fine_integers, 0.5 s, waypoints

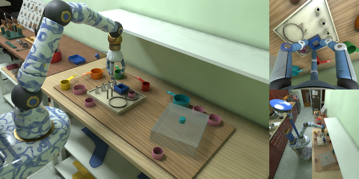R 532 13 1002, -1 0 -100, 87 50 0, 39, tips 0 -28 147, 24 13 147, -23 14 146. Base. Camera -218 -783 1585, 65 55 -52, 68 -73 6
53216,1341,100229,-15696,-27138,17,3878,0,-2769,14704,2379,1339,14672,-2339,1382,14637,0,0,0

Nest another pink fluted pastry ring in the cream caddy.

53216,1254,100225,-15692,-27132,-5,3838,0,-2766,14708,2366,1337,14677,-2347,1399,14633,-112,-8985,0
